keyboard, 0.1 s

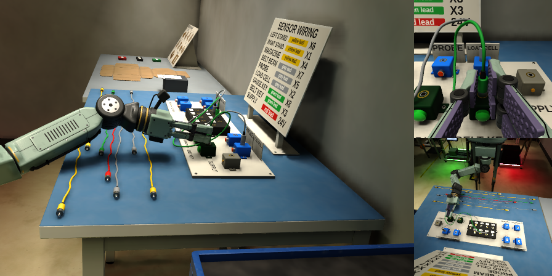R 20 327 1009, 97 19 18, 18 0 -98, 12. Base. Camera 397, 3 32 95, 100 -9 0

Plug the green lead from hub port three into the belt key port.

> s1 z10
